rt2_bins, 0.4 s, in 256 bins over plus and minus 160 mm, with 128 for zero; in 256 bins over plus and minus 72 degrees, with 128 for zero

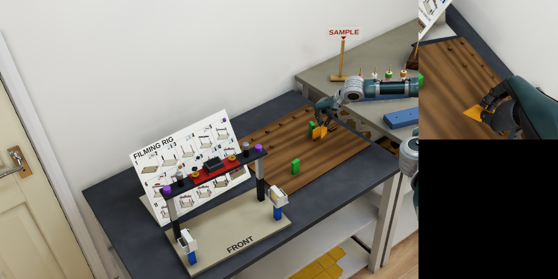R 170 -636 921, 0 0 -100, 65 -76 0, 0, tips 15 38 124, 24 52 125, 6 54 125, -10 42 57, -22 42 51. Base. Camera 713 740 2085, -4 -77 -64, -98 15 -11

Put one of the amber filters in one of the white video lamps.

0 174 188 148 128 128 156 255 128 128 128 128 128 128 128 128 128 128 128 128 128 128 128 128 128 128
